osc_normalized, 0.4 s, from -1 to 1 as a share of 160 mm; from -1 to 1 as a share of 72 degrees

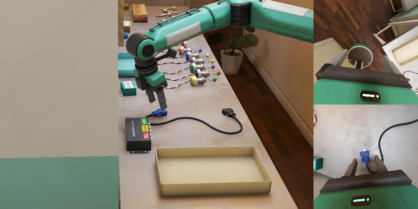R 369 -756 51, -31 9 -95, 26 97 0, 54. L 577 -30 276, 0 0 -100, 0 -100 0, 110. Camera 1548 209 751, -70 -58 -42, -64 76 3

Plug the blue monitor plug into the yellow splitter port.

[-0.049, 0.001, -0.089, 0.000, 0.000, 0.000, 0.01, 0.000, 0.000, 0.000, 0.000, 0.000, 0.000, -1.00]
